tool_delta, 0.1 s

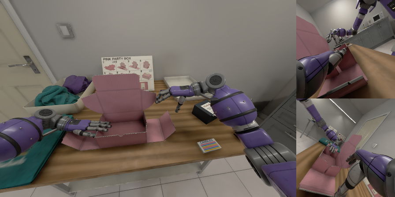R 96 319 379, -44 90 6, -89 -44 11, 96, tips 16 -11 123, 20 105 124, 4 102 126, -12 98 123. L -272 454 285, 43 90 -8, -90 42 -14, 29, tips 56 -103 74, 27 -142 98, 4 -153 102, -17 -147 96. Base. Camera 463, 0 58 81, 100 0 0

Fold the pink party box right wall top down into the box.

R498500501500500500500t499499500i501501500m500504499r500509498 L500510515495503498485t500500500i501510510m500501501r497507507 B500500500
